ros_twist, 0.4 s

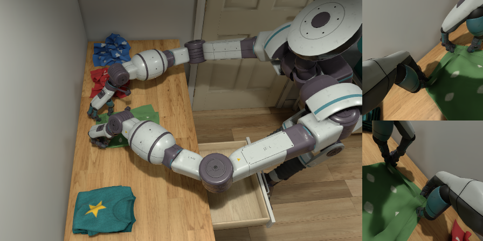R 938 -273 821, 2 0 -100, 93 36 2, 41, tips 22 29 153, 30 88 154, 6 92 154. L 944 -86 843, 0 -1 -100, -95 31 0, 0, tips 21 -48 153, 30 -63 155, 7 -53 150. Base. Camera 801 720 2019, -17 -59 -79, -98 20 5

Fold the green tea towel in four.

right_twist: {linear: {x: -0.001, y: 0.001, z: 0.045}, angular: {x: 0.00, y: 0.00, z: 0.00}}
right_gripper: {position: 0.043}
right_thumb: {thumb_x: 0.000, thumb_y: -0.003, thumb_z: 0.001}
right_index: {index_x: 0.000, index_y: 0.005, index_z: 0.001}
right_middle: {middle_x: 0.000, middle_y: 0.000, middle_z: 0.000}
left_twist: {linear: {x: 0.000, y: 0.000, z: -0.025}, angular: {x: 0.00, y: 0.00, z: 0.00}}
left_gripper: {position: 0.000}
left_thumb: {thumb_x: 0.000, thumb_y: 0.000, thumb_z: 0.000}
left_index: {index_x: 0.000, index_y: 0.000, index_z: 0.000}
left_middle: {middle_x: 0.000, middle_y: 0.000, middle_z: 0.000}
cmd_vel: {linear: {x: 0.000, y: 0.000}, angular: {z: 0.000}}
